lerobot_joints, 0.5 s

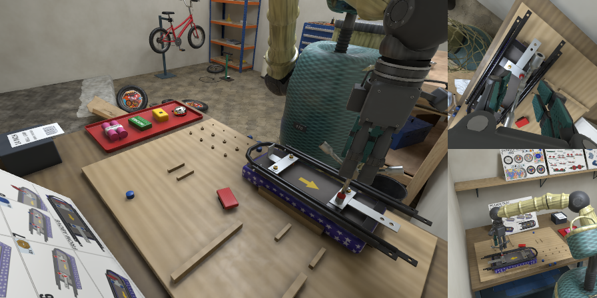R joints 148 -12 59 80 -22 -74 130, 573 333 174, 0 0 -100, 92 39 0, 54. Torso joints 404. Camera 978 428 415, -55 -62 -56, -77 64 5
{"j1.pos": 148.0, "j2.pos": -11.9, "j3.pos": 58.8, "j4.pos": 80.4, "j5.pos": -21.9, "j6.pos": -73.6, "j7.pos": 130.3, "grip.pos": 48, "t1.pos": 404.1}

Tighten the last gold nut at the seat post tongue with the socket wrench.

{"j1.pos": 140.0, "j2.pos": -7.6, "j3.pos": 70.8, "j4.pos": 77.9, "j5.pos": -35.1, "j6.pos": -81.9, "j7.pos": 84.2, "grip.pos": 48, "t1.pos": 404.0}
